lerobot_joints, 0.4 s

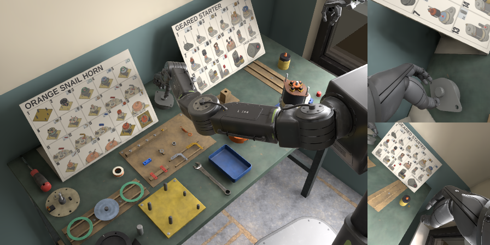R joints 123 70 -122 109 84 -52 27, 533 -308 273, 0 0 -100, 97 26 0, 8, tips 13 25 105, 13 54 105, 5 37 62, -8 34 56, -18 33 50. L joints 66 36 -74 52 58 -42 6, 700 320 64, 5 20 -98, -97 23 0, 40, tips 13 -13 105, 20 -65 106, 5 -66 105, -8 -33 55, -18 -33 50. Torso joints 768. Base. Camera -352 811 1164, 59 -32 -74, -49 -87 -1
{"right_j1.pos": 123.1, "right_j2.pos": 70.2, "right_j3.pos": -121.7, "right_j4.pos": 109.2, "right_j5.pos": 84.2, "right_j6.pos": -52.1, "right_j7.pos": 26.5, "right_grip.pos": 10, "right_thumb_x.pos": 12.7, "right_thumb_y.pos": 24.7, "right_thumb_z.pos": 104.9, "right_index_x.pos": 12.7, "right_index_y.pos": 53.9, "right_index_z.pos": 105.1, "right_middle_x.pos": 5.1, "right_middle_y.pos": 36.5, "right_middle_z.pos": 62.4, "right_ring_x.pos": -8.0, "right_ring_y.pos": 33.7, "right_ring_z.pos": 55.7, "right_little_x.pos": -18.1, "right_little_y.pos": 32.6, "right_little_z.pos": 50.0, "left_j1.pos": 65.8, "left_j2.pos": 35.5, "left_j3.pos": -74.5, "left_j4.pos": 51.6, "left_j5.pos": 58.1, "left_j6.pos": -42.3, "left_j7.pos": 5.8, "left_grip.pos": 50, "left_thumb_x.pos": 12.6, "left_thumb_y.pos": -13.0, "left_thumb_z.pos": 104.7, "left_index_x.pos": 19.7, "left_index_y.pos": -65.4, "left_index_z.pos": 105.5, "left_middle_x.pos": 5.1, "left_middle_y.pos": -65.7, "left_middle_z.pos": 104.8, "left_ring_x.pos": -8.0, "left_ring_y.pos": -33.4, "left_ring_z.pos": 55.0, "left_little_x.pos": -18.1, "left_little_y.pos": -33.0, "left_little_z.pos": 49.9, "t1.pos": 767.6, "forward.pos": 0.0, "left.pos": 0.0, "turn_left.pos": 0.0}

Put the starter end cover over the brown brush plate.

{"right_j1.pos": 123.1, "right_j2.pos": 70.2, "right_j3.pos": -121.7, "right_j4.pos": 109.1, "right_j5.pos": 84.2, "right_j6.pos": -52.1, "right_j7.pos": 26.5, "right_grip.pos": 10, "right_thumb_x.pos": 12.7, "right_thumb_y.pos": 24.7, "right_thumb_z.pos": 104.9, "right_index_x.pos": 12.5, "right_index_y.pos": 54.5, "right_index_z.pos": 104.9, "right_middle_x.pos": 4.7, "right_middle_y.pos": 36.5, "right_middle_z.pos": 61.9, "right_ring_x.pos": -8.0, "right_ring_y.pos": 33.7, "right_ring_z.pos": 55.8, "right_little_x.pos": -18.0, "right_little_y.pos": 32.6, "right_little_z.pos": 50.0, "left_j1.pos": 64.1, "left_j2.pos": 33.6, "left_j3.pos": -74.3, "left_j4.pos": 47.6, "left_j5.pos": 58.5, "left_j6.pos": -39.5, "left_j7.pos": 4.0, "left_grip.pos": 50, "left_thumb_x.pos": 12.5, "left_thumb_y.pos": -12.8, "left_thumb_z.pos": 104.8, "left_index_x.pos": 19.7, "left_index_y.pos": -65.3, "left_index_z.pos": 105.4, "left_middle_x.pos": 5.1, "left_middle_y.pos": -65.7, "left_middle_z.pos": 104.5, "left_ring_x.pos": -8.0, "left_ring_y.pos": -33.4, "left_ring_z.pos": 54.9, "left_little_x.pos": -17.8, "left_little_y.pos": -33.1, "left_little_z.pos": 49.0, "t1.pos": 767.6, "forward.pos": -0.1, "left.pos": 0.0, "turn_left.pos": 0.0}
